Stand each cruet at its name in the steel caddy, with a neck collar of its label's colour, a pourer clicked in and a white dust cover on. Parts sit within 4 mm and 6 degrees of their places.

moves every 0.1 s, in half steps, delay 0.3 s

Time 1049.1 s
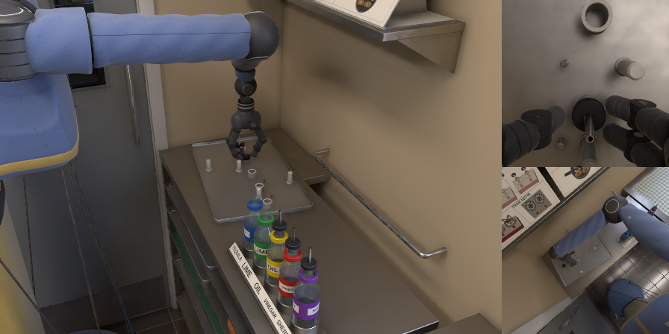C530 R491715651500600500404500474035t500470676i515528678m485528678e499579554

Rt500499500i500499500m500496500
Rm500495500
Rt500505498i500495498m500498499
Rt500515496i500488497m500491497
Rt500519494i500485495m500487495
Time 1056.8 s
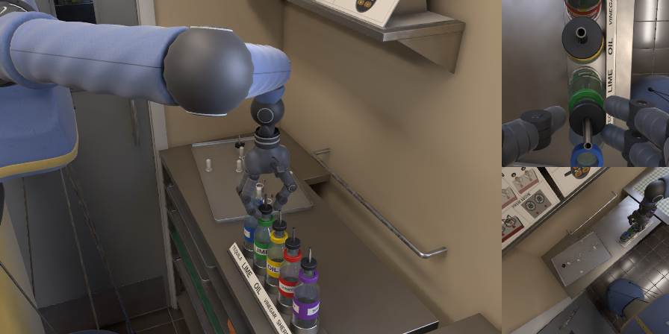C530 R507673504500600500405500469037t500469675i515529678m485528677e482549407

R499496501
R499482501
R497458503
R494434509
R494420517e494470500
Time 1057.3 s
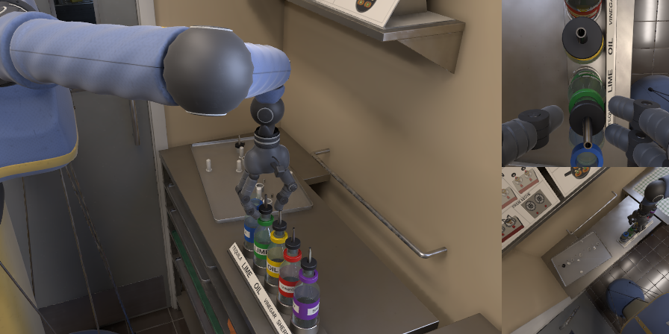C530 R507672504500600500405500469042t500467676i515532678m485531678e482549407

R492438548500500500500e517468531
R488480586e546476565
R485514612499498501500e566488596
R485526617e566498604
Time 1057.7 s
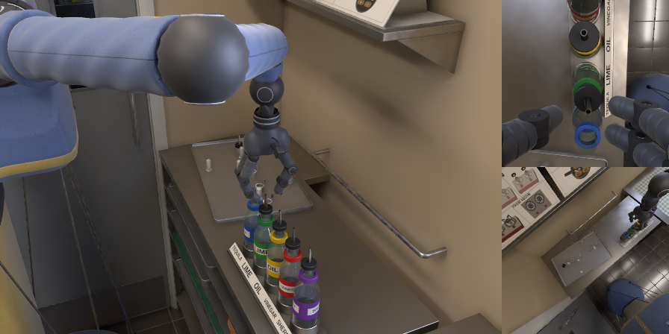C530 R506659507501600500405501469042t500467676i515532678m485531678e480545406

R485526615e558504600
R482526612e554512604
R482524609e549512604
R481526610e543514604
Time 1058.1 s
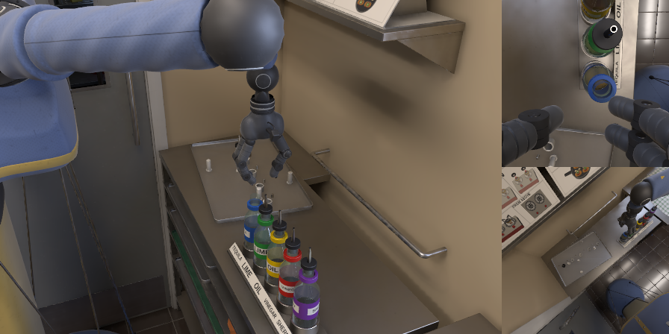C530 R504662529500600499405500468042t500467676i515532678m485531678e493540425

R482528612501498499500e539518606
R484526613e534524607
R484526613e529522607
R484528613e523522607
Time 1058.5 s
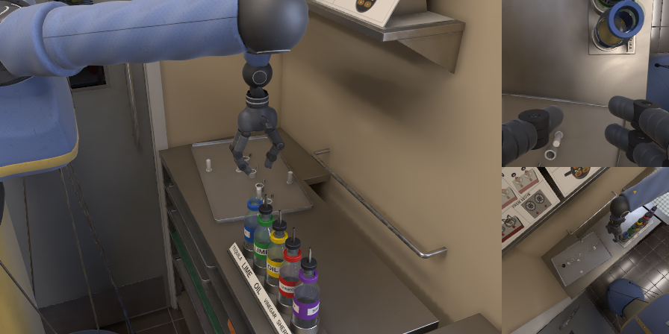C530 R500668552500600499405499468042t500467676i515532678m485531678e504542450

R484528613e518526613
R485526612501498499500e513526603
R484526613e509530605
R482526612e503530607
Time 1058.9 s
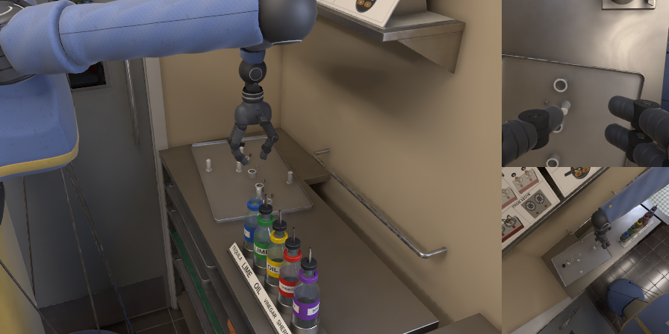C530 R498675576500600499405499468042t500467676i515532678m485531678e510545475

R482528612e498530610
R484528613e493530606
R485528615e489532605
R484526610501498499500e485534600
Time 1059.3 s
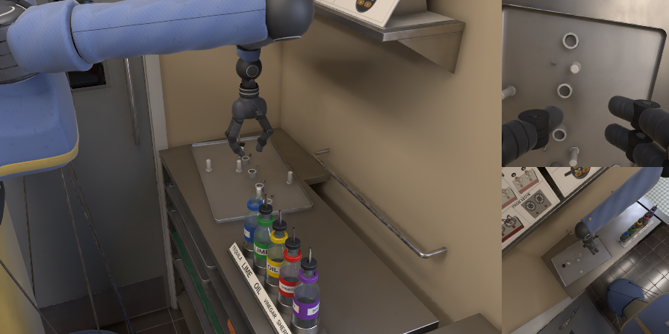C530 R495681599500600499406499467042t500467676i515532678m485531678e512551499

R484526613e479528603
R484528613
R484528613
R484526613
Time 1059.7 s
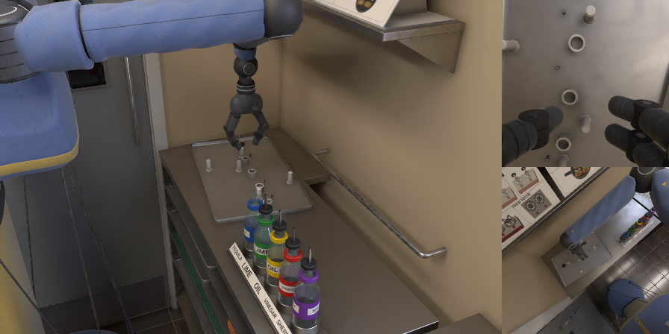C530 R492687623499600499406499466042t500467676i515532678m485531678e510557523

R484528613
R484528610503498497500e455530602
R485524606
R485522598
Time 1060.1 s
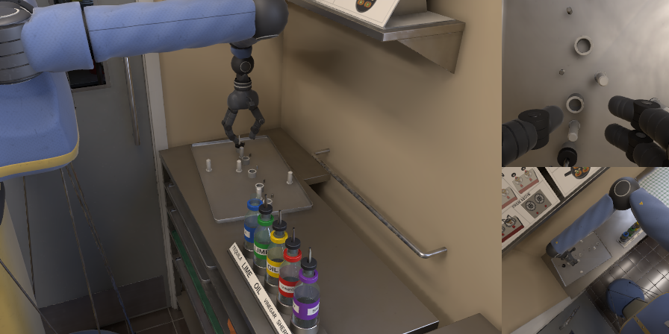C530 R489693647499600499406499466042t500467676i515532678m485531678e503563546

R488520581
R493514561
R496508535
R497500514
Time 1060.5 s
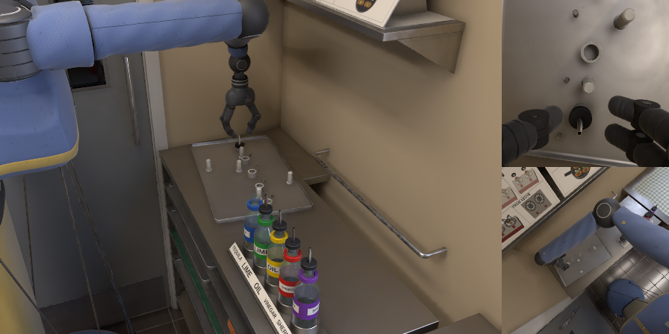C530 R486699668500600499406499466042t500467676i515532678m485531678e493569566

hold
hold
R497498497
hold
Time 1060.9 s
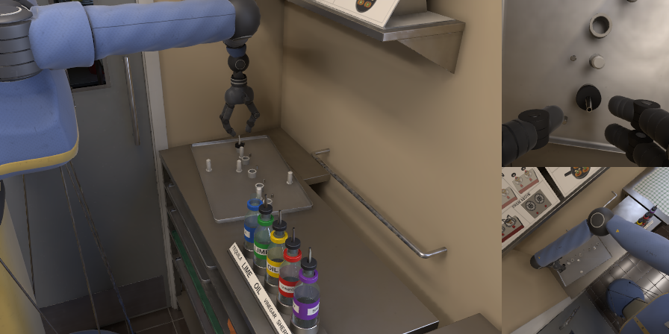C530 R485701675500600500406500466042t500467676i515532678m485531678e488572574

hold
R499500499
hold
hold
hold
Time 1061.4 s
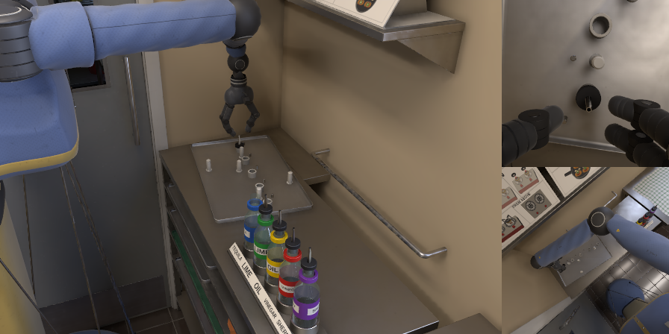C530 R485701675500600500406500465042t500467676i515532678m485531678e488572574

R497512497
R497526497
R496540499
R497544500
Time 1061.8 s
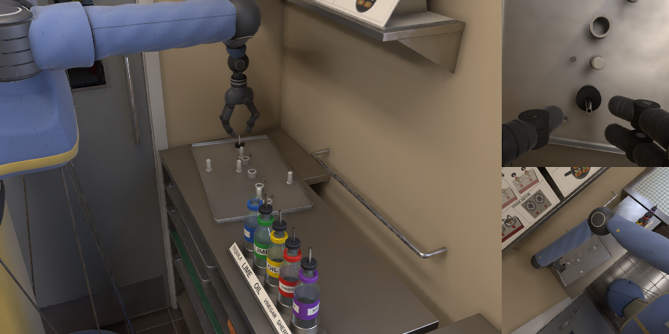C530 R485701675500600500406500465042t500467676i515532678m485531678e488572574

R497542500
R499534499t500504500i500497500m500497500
R497528497t500505500i500496500m500496500
R497520497m500496500
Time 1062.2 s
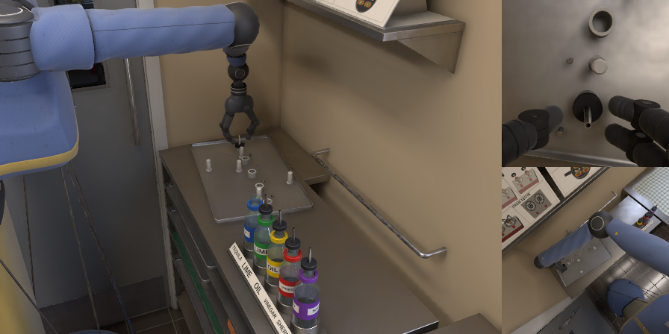C530 R485710674500600500406500465042t500467676i515532678m485531678e487577575

Rt500505500i500496500m500496500
Rt500504500i500496500m500496500
Rt500504500i500496500m500496500
Rt500501500i500496500m500496500
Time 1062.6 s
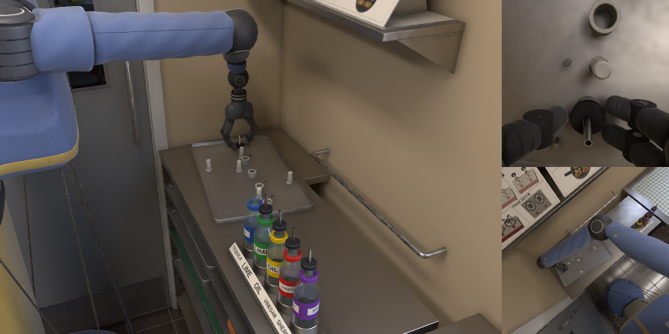C530 R485716674500600500406500465033t500472676i515528678m485527678e486582576

Rt500499500i500496500m500501500
Rt500505498i500498499m500497499
Rt500516495i500492497m500490497
Rt500519493i500489496m500487496
Ri500488496m500487496
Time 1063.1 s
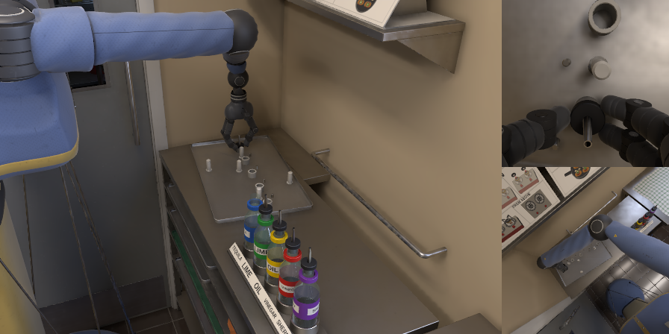C530 R485716674500600500406500465028t500474677i515524678m485524678e486582575

Ri500487496m500486496
R497494500
R497476500
R499452496e507470499
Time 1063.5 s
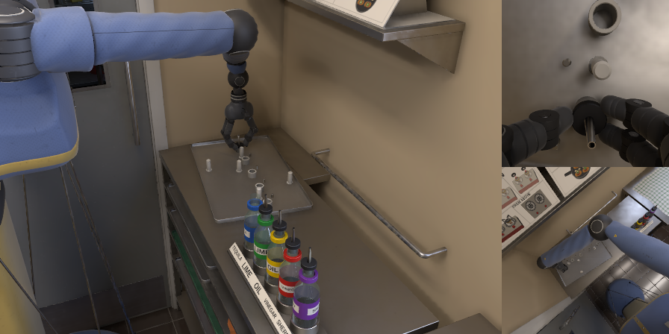C530 R485716674500600500406500465024t500477676i515524677m485524678e486582575

R501434479e520452480
R501424456t500517494i500486496m500485495
R505428429499498501500t500518493i500485495m500484494
R507438411t500521492i500483495m500482494
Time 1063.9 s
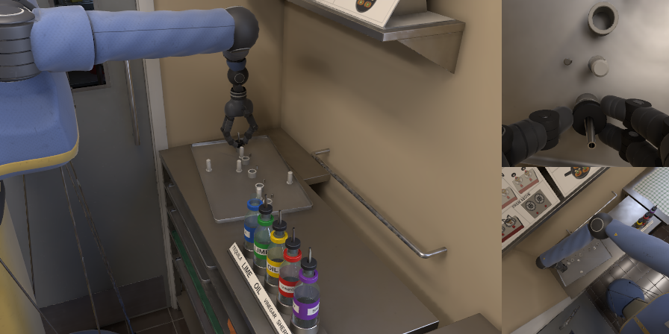C530 R485711674501600500406501466024t500477676i515524677m485524678e487579575

R508450398t500523491i500482494m500480493
R508454395t500523490
R508458395i500482493
R508460395499498501500e536466404
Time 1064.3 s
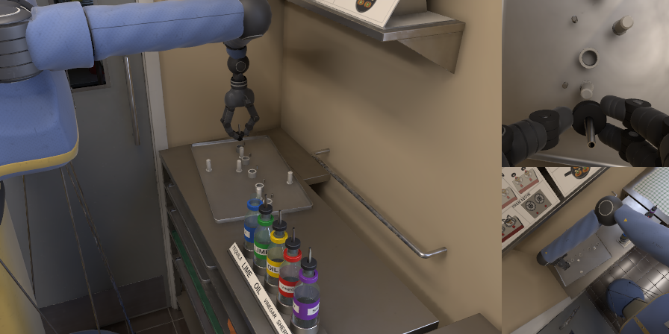C530 R486697661501600500406501465024t500477676i515523677m485524678e496567561

R508460395e532464402
R507460394e528466401
R507462397e525472398
R507464397e519472401
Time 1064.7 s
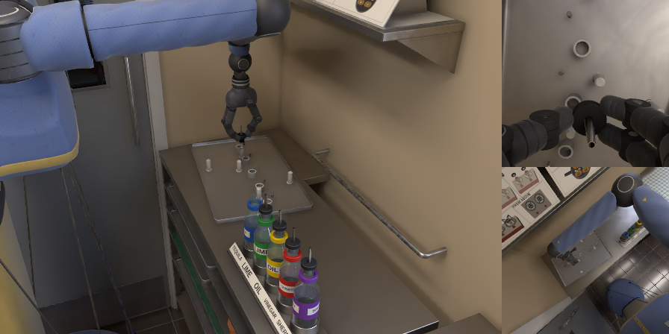C530 R489688639501600501407501464023t500478676i515523677m485523678e505560540

R508462395499498501500
R507460394
R508460395
R508462395e501470397
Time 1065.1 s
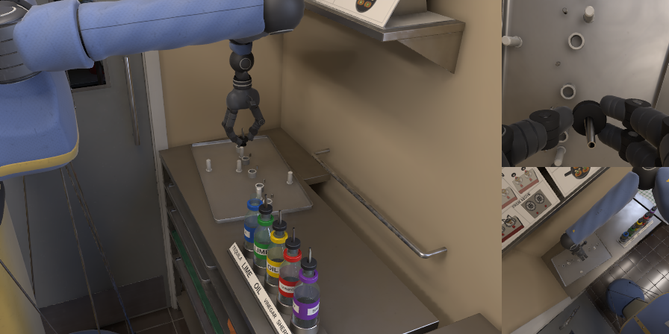C530 R491681617501600501407501464023t500478676i515523677m485523678e510552519

R507462397
R507460397
R508464395497498503500
R508468392
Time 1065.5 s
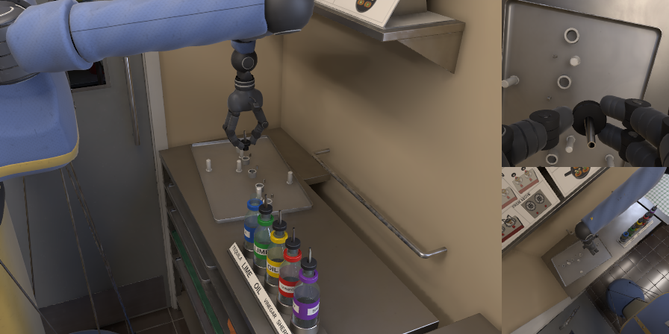C530 R493673595501600501407501463023t500478676i515523677m485523678e512546496

R508474392e478482388
R508478392
R508482392
R508488390499498499500
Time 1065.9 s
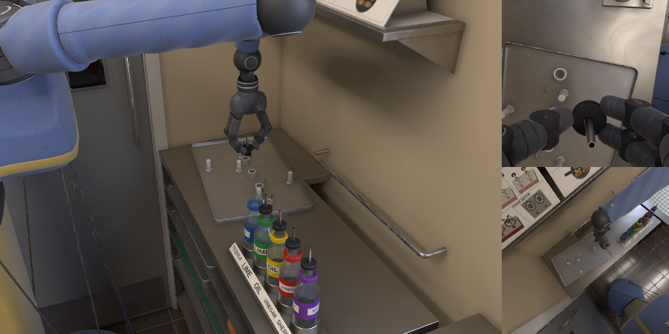C530 R495666572500600501407500462023t500478676i515523677m485523678e509542472

R509494391e460506384
R507502394e457510390
R505506401499500501500e456514400
R504508414
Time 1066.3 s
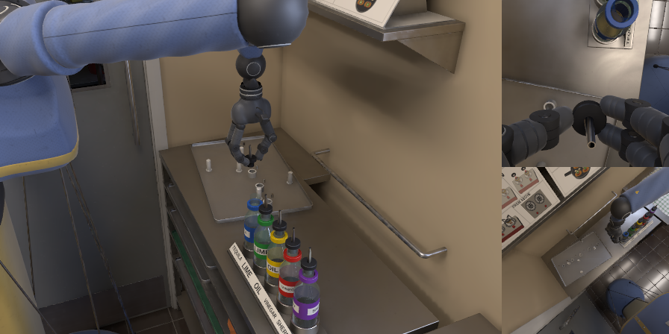C530 R498662549501600501408501462023t500478676i515523677m485523678e503540447

R505508432
R504508450
R500504475
hold
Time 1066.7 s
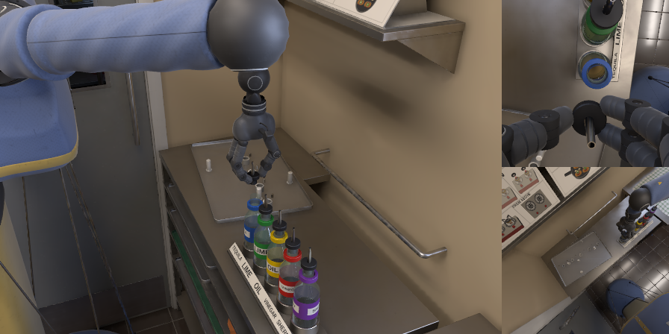C530 R499664528500600501408500461023t500478676i515523677m485523678e494542426

hold
hold
hold
hold
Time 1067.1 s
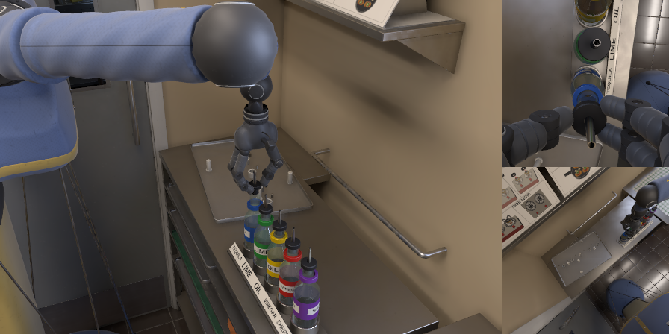C530 R500665521500600501408500461023t500478676i515523677m485523678e490544420

hold
R497496503
hold
hold
hold
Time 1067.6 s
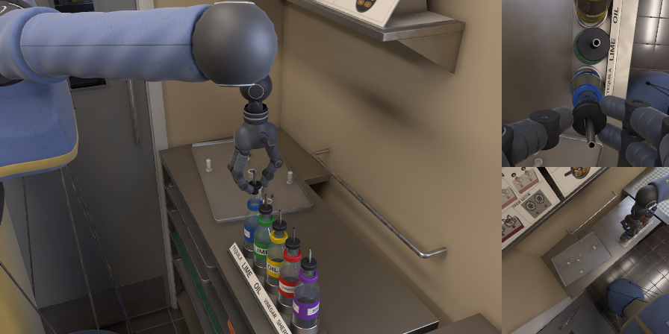C530 R500665521500600500408500461023t500478676i515523677m485523678e490544420

hold
R497500500499500501500
R499504501497500506500
R497506503t500522491
R497508503
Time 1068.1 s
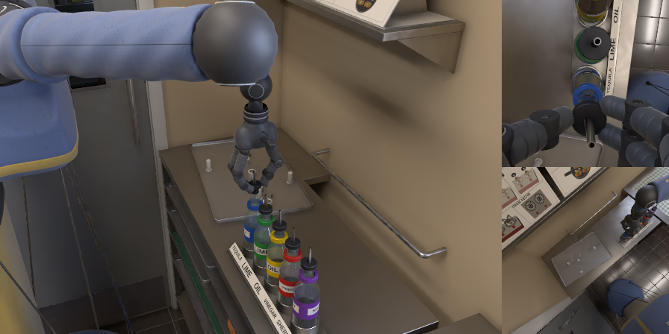C530 R500665521500600500408500461023t500478676i515523677m485523678e490544420

R496508501
R497508500
R497508500
R497510503
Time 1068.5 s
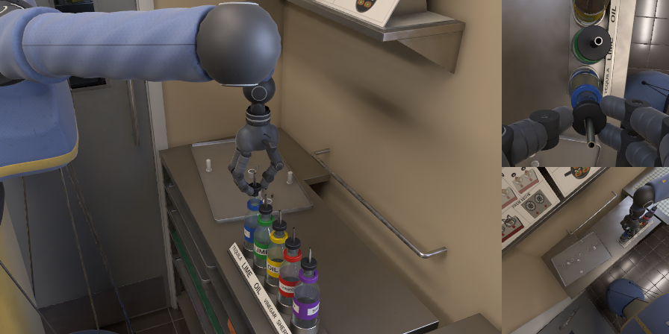C530 R500667521497600499408497461023t500477676i515523677m485523678e491545421

R497510503
R496508501
R497508500e499502499
R497508500
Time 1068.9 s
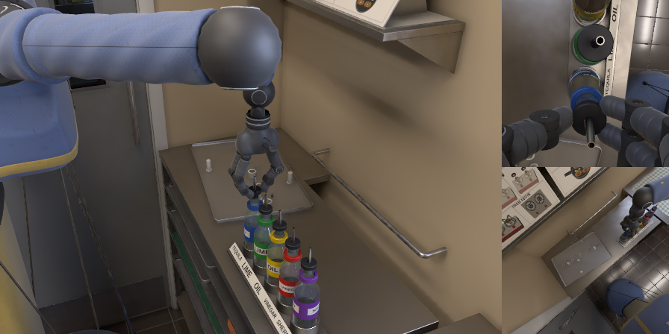C530 R500669521497600499408497461023t500477676i515523677m485523678e492546422

R497508503
R497508503
R497510503
R497514500
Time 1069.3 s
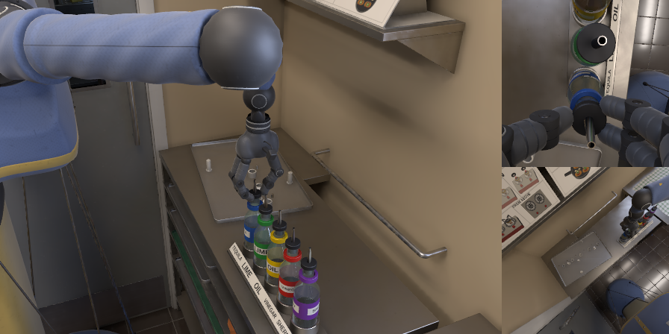C530 R500672521497600499408497461023t500478676i515523677m485523678e492546422

R497516500
Rt500523490i500483494m500481493
hold
R499498501
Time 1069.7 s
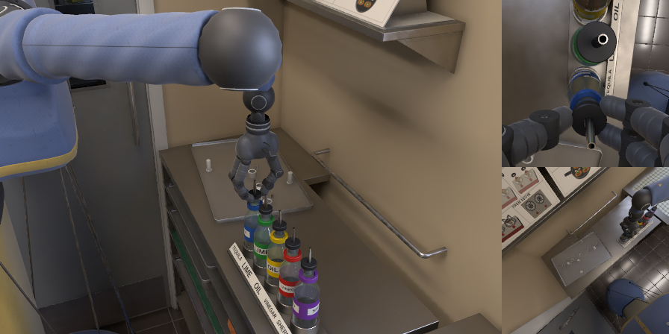C530 R500672521498600499408497461023t500478676i515523677m485523677e492547422

hold
R496500501
hold
hold
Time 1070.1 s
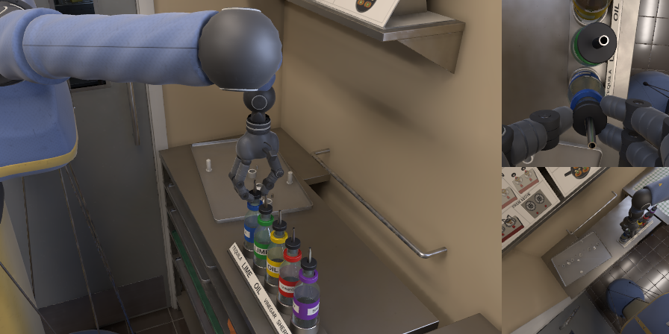C530 R501672521497600499408497461023t500478675i515524677m485524677e492547422

hold
R496498501t500513495i500490497m500489497
Rt500501500i500499500m500499500
R497498503t500499500i500501500m500501500
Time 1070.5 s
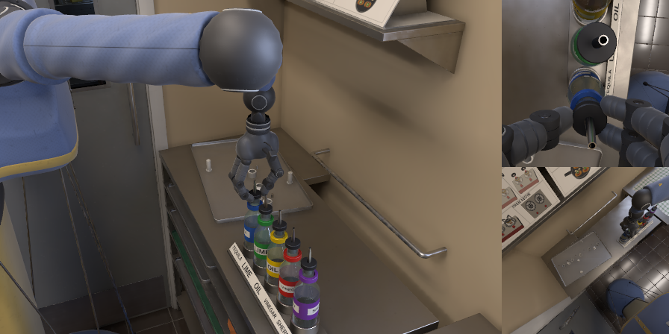C530 R500672521497600499408497461023t500478675i515524677m485524677e492547422

Rt500498500i500503500m500503500
Rt500497500i500503500m500503500
Rt500493500i500506500m500506500
Rt500493500i500507500
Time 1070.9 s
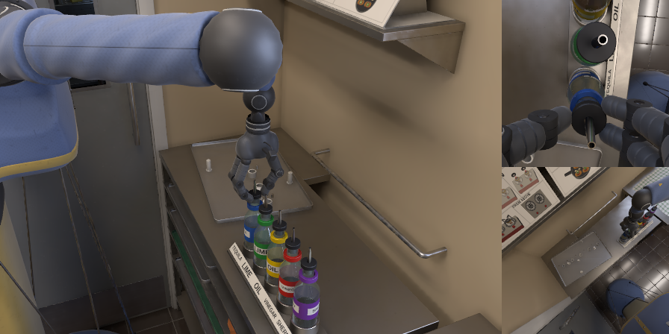C530 R500672521497600499408497461027t500476676i515525677m485525678e492547422

Ri500504500
hold
hold
R497474500
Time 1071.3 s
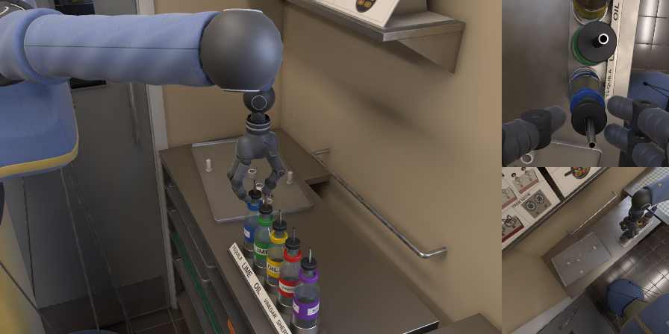C530 R500672521497600499408497461040t500469676i515532677m485531678e492547422

R496448501t500503501i500497501m500496501
R496424507500498500500t500509501i500490501m500491501
R496420516500496500500t500499500i500500501m500501500e492454503
R499456550500494500500t500496500i500503500e514442548
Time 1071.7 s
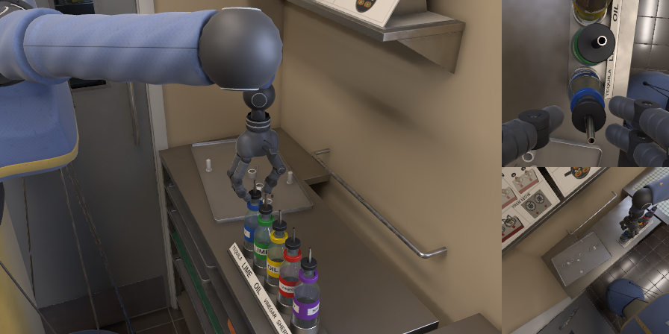C530 R501669521498600499408498461042t500468676i515532677m485531678e492547422

R502504583499490499500t500504500i500495500m500495500e541464592
R503544602499488499500t500508499i500492499m500492499e554500607
R503560599500488500500t500503500i500496500m500497500e550524597
R503566590501488499500t500503499i500497499m500497499e544536592
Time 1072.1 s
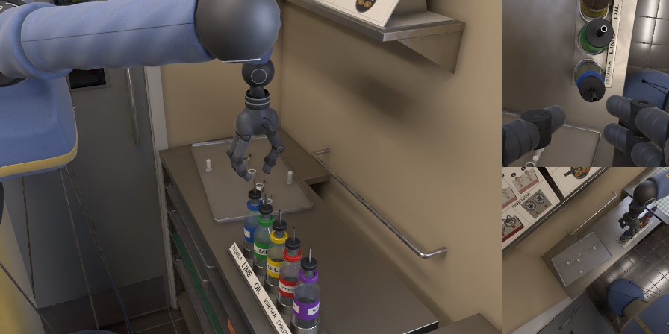C530 R500658528498600500409498458039t500469677i515530679m485530678e492537425

R500566585503488497500t500510497i500492498m500492498e539542589
R498566585503490497500t500503499i500497499m500498499e534544588
R498568588503490497500t500506498i500494498m500495498e532548590
R500568591501488499500t500496502i500503501m500503501e527548592
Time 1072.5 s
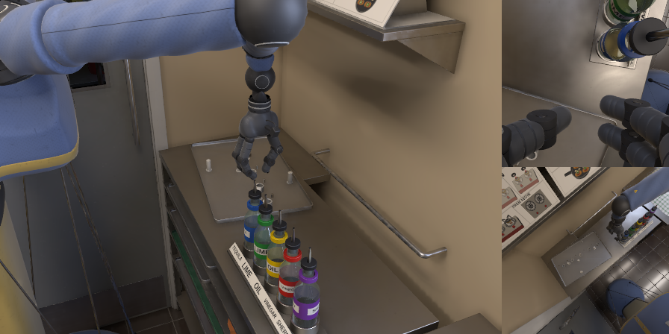C530 R502671548498600498413498450025t500476676i515523678m485523678e503539448

R502568592501488499500t500496502e523550590
R502568589503488497500e517552588
R502568586503488497500e513552589
R502562578503490497500
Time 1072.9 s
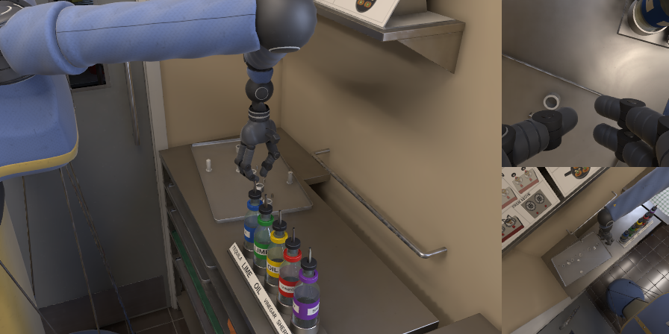C530 R502686566499600499418498443017t500480675i515519677m485520677e510547470

R502554572503490497500
R499542555
R499530541
R499514521
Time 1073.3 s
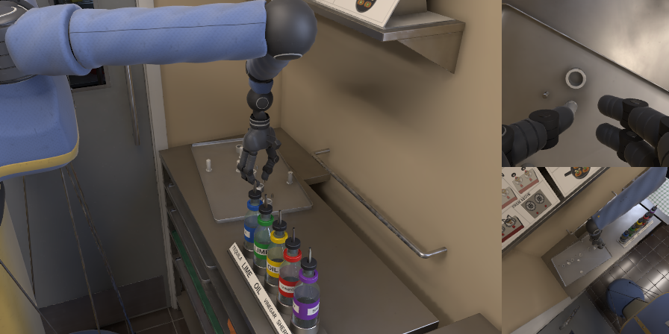C530 R503700584499600499422499437022t500477676i515522678m485522678e513557489

hold
R496498501
hold
hold
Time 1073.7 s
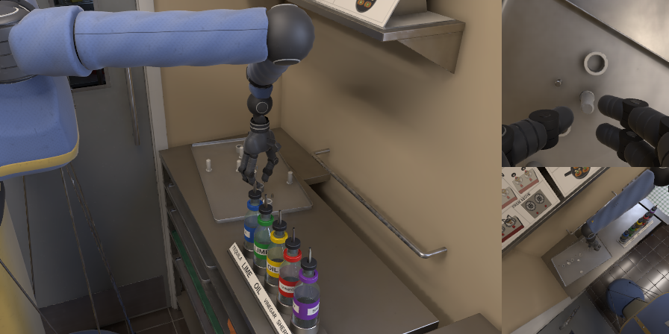C530 R503705591500600500424500436022t500477676i515522678m485522678e513563498

hold
R500510503
R501522504
R500532503
R500532503
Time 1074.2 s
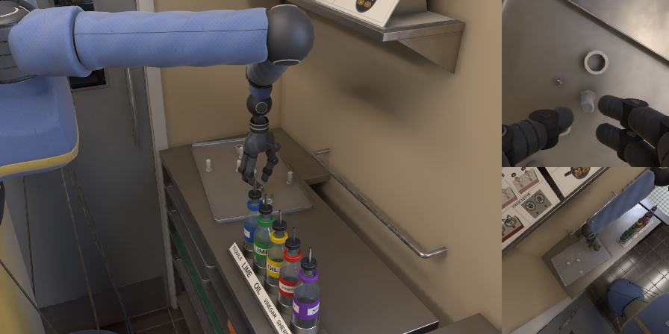C530 R503705591500600500424500435022t500477676i515522678m485522678e513563498

R499532501
R497528500t500504500i500496500m500497500e503518508
R497522500t500505500m500496500
R499514501t500505500i500495500
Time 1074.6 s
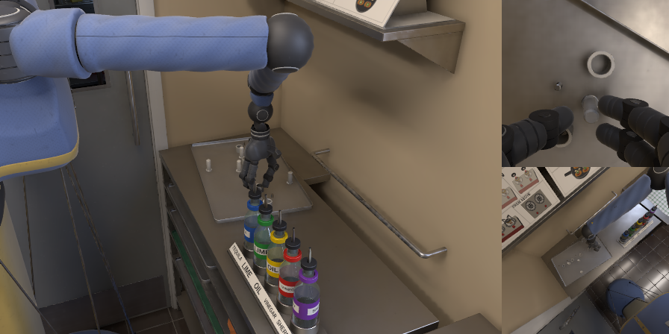C530 R504712592500600500424500435022t500477676i515522678m485522678e513567500

R497508500t500505500i500495500m500496500
Rt500505500i500495500m500496500
Rt500505500i500495500m500496500
Rt500505500i500495500m500496500
